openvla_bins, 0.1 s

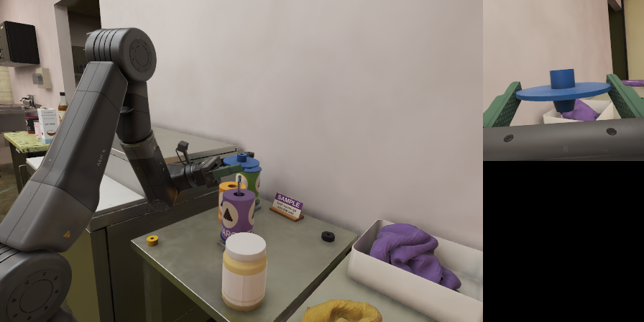R 0 4 718, 93 -24 -27, -20 28 -94, 97. Base. Camera 438, 4 -97 -26

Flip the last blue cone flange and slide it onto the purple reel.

127 129 128 126 130 126 209 128 128 128
